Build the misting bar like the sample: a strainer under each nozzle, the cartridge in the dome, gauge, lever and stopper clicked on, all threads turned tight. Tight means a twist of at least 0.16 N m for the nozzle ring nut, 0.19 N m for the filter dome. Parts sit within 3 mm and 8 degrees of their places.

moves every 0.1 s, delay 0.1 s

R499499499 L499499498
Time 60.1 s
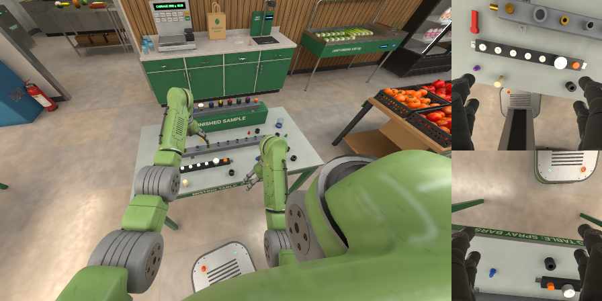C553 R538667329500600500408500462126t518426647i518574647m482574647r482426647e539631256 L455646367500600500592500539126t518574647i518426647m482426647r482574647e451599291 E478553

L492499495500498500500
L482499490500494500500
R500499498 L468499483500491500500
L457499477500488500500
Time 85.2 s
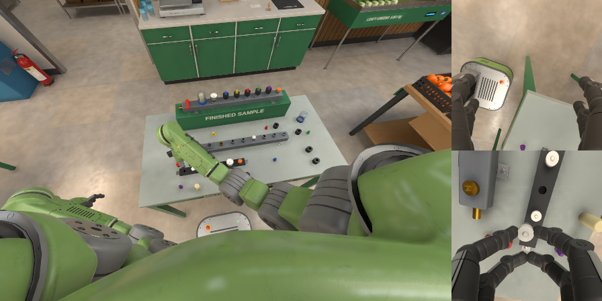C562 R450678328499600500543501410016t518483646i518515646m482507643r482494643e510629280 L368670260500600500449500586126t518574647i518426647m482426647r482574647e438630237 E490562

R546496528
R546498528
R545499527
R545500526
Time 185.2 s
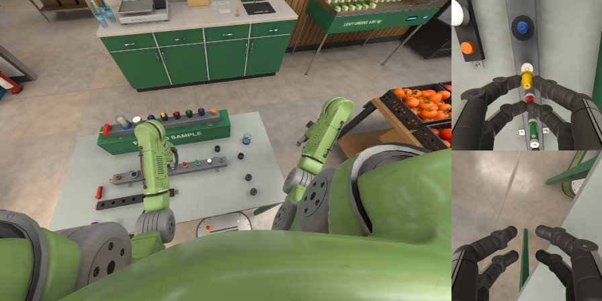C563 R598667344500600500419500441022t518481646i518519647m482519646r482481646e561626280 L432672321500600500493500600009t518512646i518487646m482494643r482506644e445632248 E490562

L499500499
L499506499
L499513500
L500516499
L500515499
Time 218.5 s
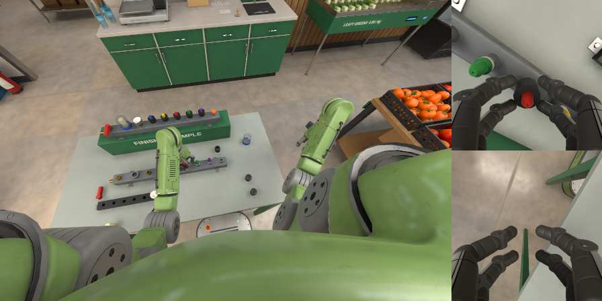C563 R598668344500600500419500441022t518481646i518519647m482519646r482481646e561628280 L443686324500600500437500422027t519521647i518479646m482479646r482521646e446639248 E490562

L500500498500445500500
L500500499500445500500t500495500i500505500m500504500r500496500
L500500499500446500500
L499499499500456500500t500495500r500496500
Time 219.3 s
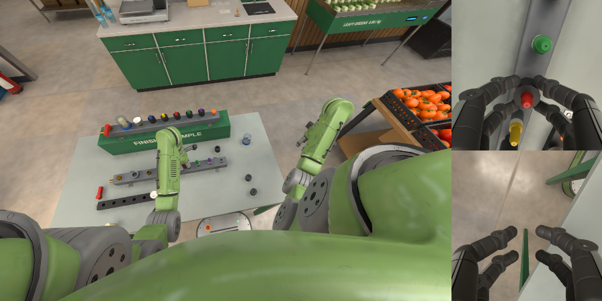C563 R598668344500600500419500441022t518481646i518519647m482519646r482481646e561628280 L443686324500600500541500409014t519515646i518484646m482484646r482517646e446641249 E490562

L499499499500539500500m500520491
L499499499500553499500t499490495i500517492m500517492r500483492
L500498499501557499500t499491496i500516493m500515493r500484493
L500498499501557500500t499490496
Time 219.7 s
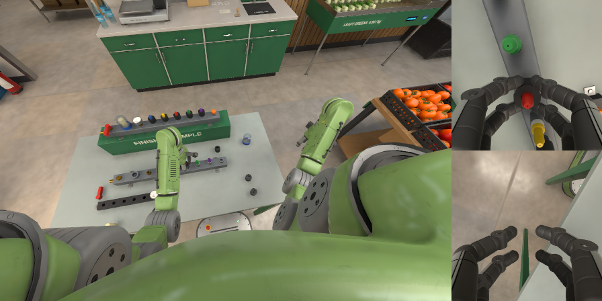C563 R598668344500600500419500441022t518481646i518519647m482519646r482481646e561628280 L443686324501600500480500402007t519511645i518488645m482488645r482513645e446641249 E490562

L499498499500557500500t499489495i500517492m500516493r500482492
Re500501501 L499498499500557500500e500491500
L499499499500557500500t499490496i500516493r500484493
L499499499500557500500t499491496m500514494r500485494
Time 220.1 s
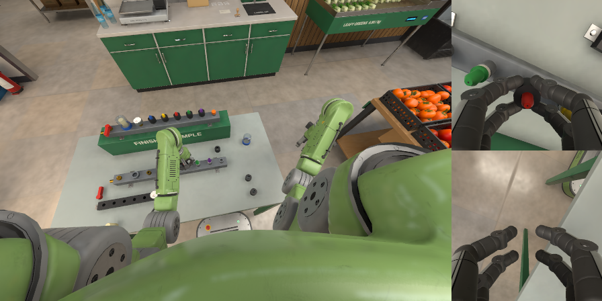C563 R598669344500600500419500441022t518481646i518519647m482519646r482481646e561629280 L443687324500600500413500451007t519511645i518488645m482488645r482513645e446639248 E490562

L499498499500558500500i500514494m500513494r500486494
L499498499500558500500t499492496
L499499499501557500500i500513495m500512495r500487495
L500499499501557500500t499493497m500511495r500488495
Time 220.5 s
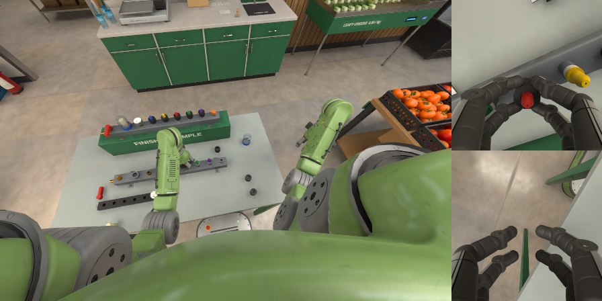C563 R598669344500600500419500441022t518481646i518519647m482519646r482481646e561629280 L443687324500600500411500546008t519511645i518488645m482487645r482513645e446636248 E490562

L500498499500557500500
L499499499500557500500
L500499500500557500500i500512495
L500498499500557500500
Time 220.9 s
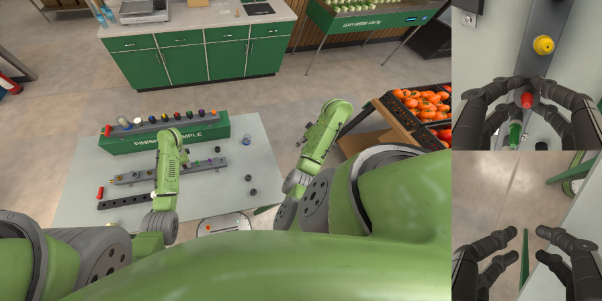C562 R598669344500600500419500441022t518481646i518519647m482519646r482481646e561629281 L443687324500600499477500597008t519512645i518488645m482487645r482513645e447634248 E490562

L500498499500557500500
L500499499500558500500
L500498499501558500500
L500498499501557499500
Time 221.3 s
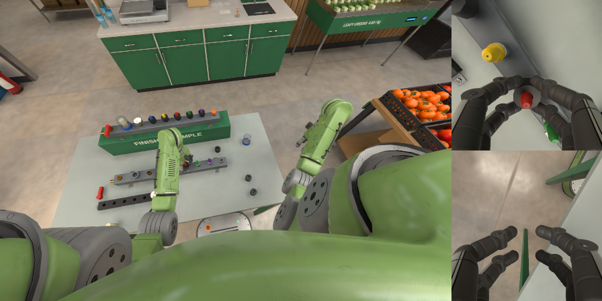C563 R598669344500600500419500441022t518481646i518519647m482519646r482481646e561629281 L443687324499600500550501586008t519512645i518488645m482487645r482513645e447632247 E490562

L500499499500557499500t499494497m500511496r500489496
L500499499500557500500
L500498499500557500500
L500499499500557500500
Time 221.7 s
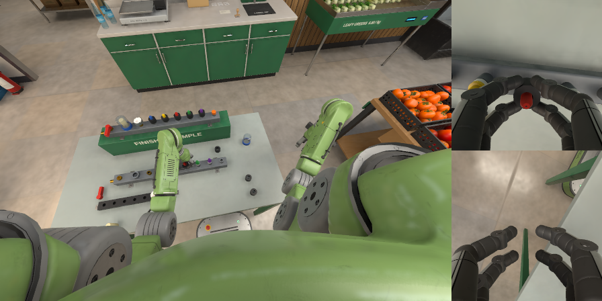C563 R598669344500600500419500441022t518481646i518519647m482519646r482481646e561629281 L443687324500600500598500518008t519512645i518488645m482487645r482514645e447629247 E490562

L500499499500557500500
L500498499500547499500t500496498i500507497m500506497r500493497
L500498499501526499500t500499500i500501500m500501500r500499500
Lt500501500i500499500m500499500r500501500
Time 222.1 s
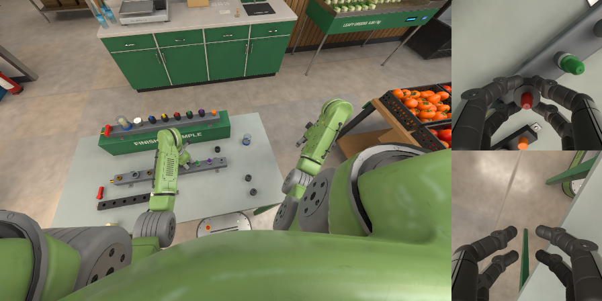C563 R598669344500600500419500441022t518481646i518519647m482519646r482481646e561629281 L443687324500600500584500445009t519512645i518487646m482486645r482514646e447627247 E490562

L500499499500501500500t500502500i500499500m500499500r500501500
L500499499t500502500i500498500m500498500r500502500
Lt500503500i500498500m500497500r500503500
Lt499506500i500494500m500494500r500506500
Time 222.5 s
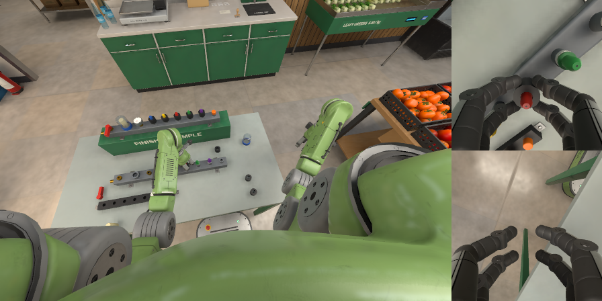C562 R598669344500600500419500441022t518481646i518519647m482519646r482481646e561629281 L443687324500600500583500444013t519514645i518485646m482485646r482516646e447627247 E490562

Lt499508501i500493501m500493501r500507501
Lt499505501i500493501m500493501r500504501
L499500499500493500500i500497501m500497501
L499500499500471500500m500500501
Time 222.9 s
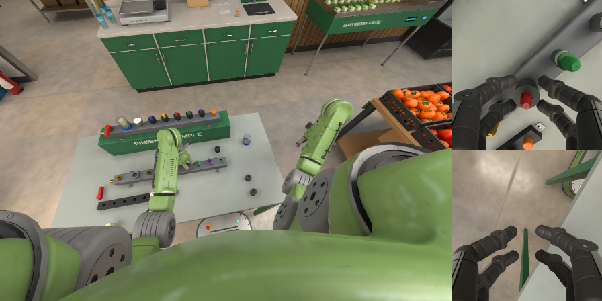C562 R598669344500600500419500441022t518481646i518519647m482519646r482481646e561629281 L443687324500600500584500446027t518521646i518478647m482478646r482522647e446627247 E490562

L499500498500452500500m500501500
L500500498500444500500
L500499499500443500500
Re500501500 L499499499500442500500e500502501
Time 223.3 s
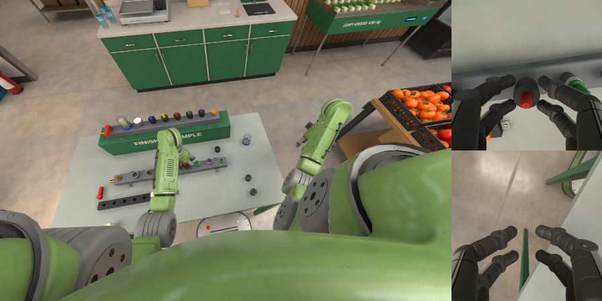C562 R598669344500600500419500441022t518481646i518519647m482519646r482481646e561629281 L443687324500600500599500513027t518521646i518478647m482478647r482522647e447629247 E490562

L499500499500442500500
L500500499500443500500
L500499499500443500500
L499499499500442500500
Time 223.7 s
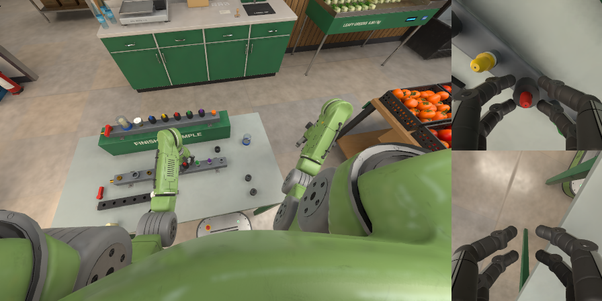C562 R598669344500600500419500441022t518481646i518519647m482519646r482481646e561630281 L443687324500600500554500584027t518521646i518478647m482478647r482522647e447631247 E490562

L499500499500442500500
L499500499500443500500
L500500499499443500500
L500499499499443500500
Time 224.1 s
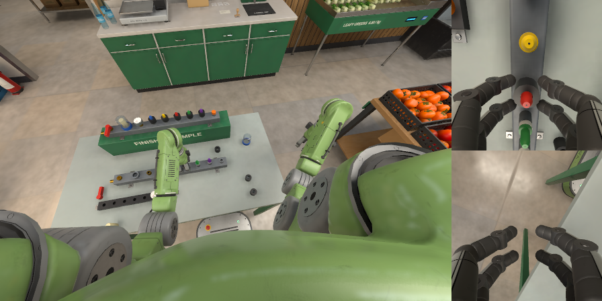C562 R598669344500600500419500441022t518481646i518519647m482519646r482481646e561630281 L443687324500600500469500595027t518521646i518478647m482478647r482522647e447633247 E490562

L500499499500442500500
L499500499500442500500
L499500499500443500500
L499500499500443500500
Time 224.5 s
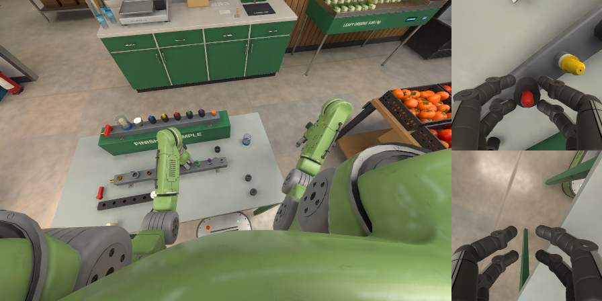C562 R598669344500600500419500441022t518481646i518519647m482519646r482481646e561630281 L443687324500600499407500538027t518521646i518478647m482478647r482522647e446636248 E490562

L500499499500443500500
L499499499500442500500
L499500499500442500500
L500500499500443500500
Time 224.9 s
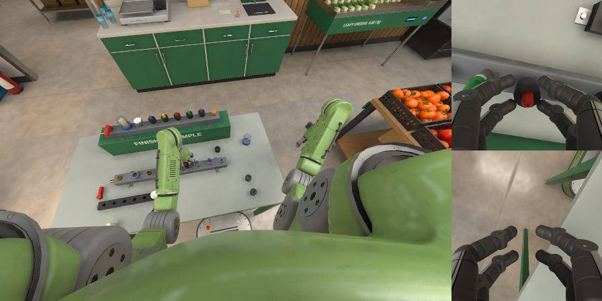C562 R598669344500600500419500441022t518481646i518519647m482519646r482481646e561630281 L443687324500600500412500453027t518521646i518478647m482478647r482522647e446638248 E490562

L500499499500443500500t500497500i500505500m500504500r500496500
L499500498500442500500t500495500i500506500m500505500r500495500
L499500499500450500500i500506500m500505500r500495500
L500500499500472500500t500495500i500505500m500505500r500495500
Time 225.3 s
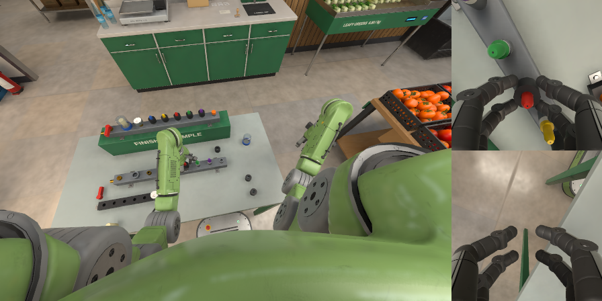C563 R598669344500600500419500441022t518481646i518519647m482519646r482481646e561630281 L443687324500600500478500403020t518518646i518482647m482482647r482519647e446640249 E490562

L500499499t500495498i500509497m500508497r500492497
L499499499500505500500t500487495i500520491m500519492r500480492
L499499499500517499500t500484492i500524487m500524488r500475488
L499499499500534499500t500487494i500520490m500520490r500480490
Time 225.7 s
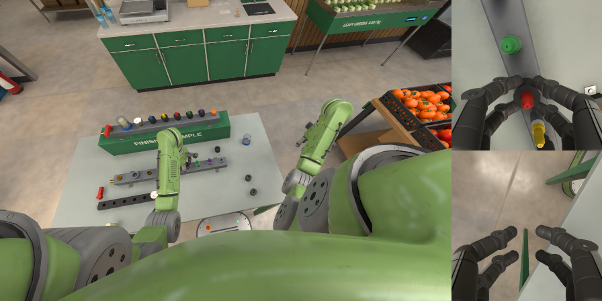C563 R598669344500600500419500441022t518481646i518519647m482519646r482481646e561629281 L443687324500600500486500401009t519513645i518488646m482486646r482514646e446641249 E490562

L500498499501547500500t500493497i500513494m500513494r500486494
L500498499501553500500
L499498499500554500500t499492496i500515493m500515493r500485493
L499498499500553500500t499490496i500517492m500517493r500482492
